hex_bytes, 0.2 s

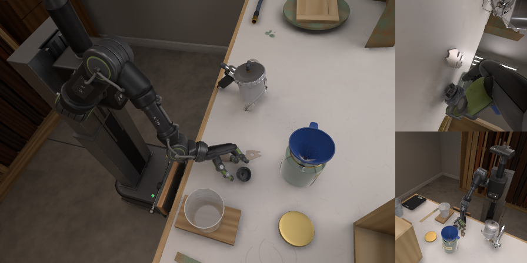R 45 747 344, 60 53 -60, 70 0 71, 42, tips 16 11 113, 17 88 112, 6 50 70, -12 46 63, -26 44 58. Camera 1678, -10 83 55, 99 12 0

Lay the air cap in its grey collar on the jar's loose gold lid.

7F47F98798008008007E2800800800800800800800800800800800800800800800
